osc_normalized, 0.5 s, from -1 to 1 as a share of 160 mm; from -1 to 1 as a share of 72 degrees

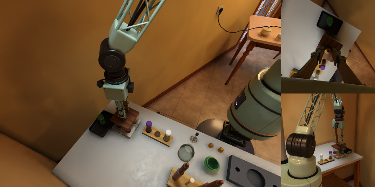R 687 456 169, 0 0 -100, 33 -94 0, 37. Camera 416 755 771, 32 -56 -76, -88 -47 -2

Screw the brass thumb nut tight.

[-0.003, -0.001, -0.004, -0.001, 0.000, -0.056, 0.72]
